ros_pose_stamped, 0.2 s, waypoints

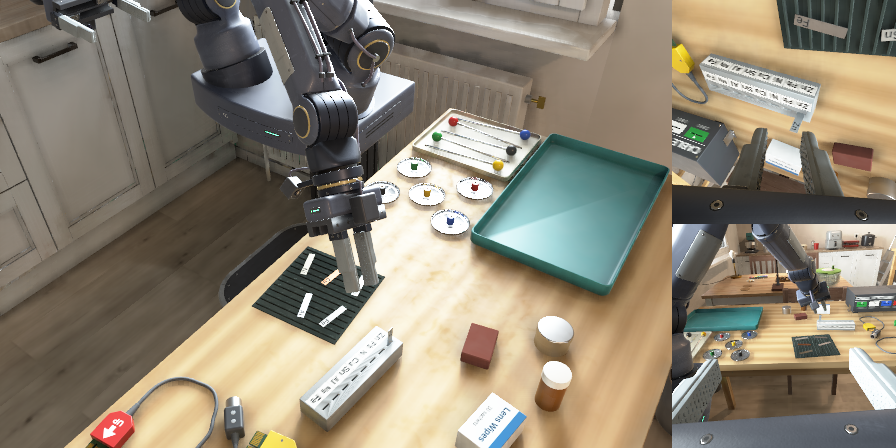R 381 -92 297, -3 98 -17, 100 3 4, 110. L 504 503 109, 35 50 -79, -93 15 -33, 28. Camera 987 819 689, -62 -46 -64, -58 81 -2
right_pose: {position: {x: 0.3809, y: -0.0919, z: 0.2967}, orientation: {x: -0.523, y: -0.559, z: -0.457, w: 0.452}}
right_gripper: {position: 0.1100}
left_pose: {position: {x: 0.5040, y: 0.5027, z: 0.1093}, orientation: {x: -0.650, y: 0.687, z: 0.065, w: 0.319}}
left_gripper: {position: 0.0279}

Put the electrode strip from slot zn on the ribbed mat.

right_pose: {position: {x: 0.3808, y: -0.0917, z: 0.2967}, orientation: {x: -0.523, y: -0.559, z: -0.457, w: 0.452}}
left_pose: {position: {x: 0.5118, y: 0.5126, z: 0.0956}, orientation: {x: -0.638, y: 0.697, z: 0.147, w: 0.294}}
